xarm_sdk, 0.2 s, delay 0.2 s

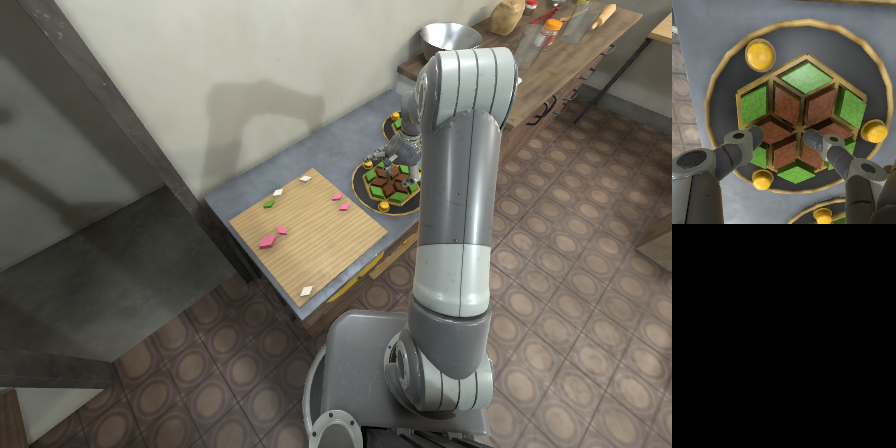R 668 -8 75, 2 2 -100, 70 71 3, 45, tips 0 -36 176, 30 124 157, 0 33 178, -30 124 157. Camera 9 161 784, 53 4 -84, 7 -100 0
arm.set_servo_cartesian([668.4, -8.4, 75.1, 178.5, 0.2, 135.6])
arm.set_gripper_position(252)
arm.move_thumb(0.0, -35.7, 175.7)
arm.move_index(30.3, 124.1, 157.0)
arm.move_middle(0.0, 32.7, 178.1)
arm.move_ring(-30.3, 124.2, 157.0)

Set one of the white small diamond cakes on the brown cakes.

arm.set_servo_cartesian([673.5, 84.1, 88.6, 178.5, 0.2, 136.0])
arm.set_gripper_position(192)
arm.move_thumb(0.0, -30.9, 175.7)
arm.move_index(30.3, 122.0, 159.3)
arm.move_middle(0.0, 25.8, 177.8)
arm.move_ring(-30.3, 122.1, 159.4)
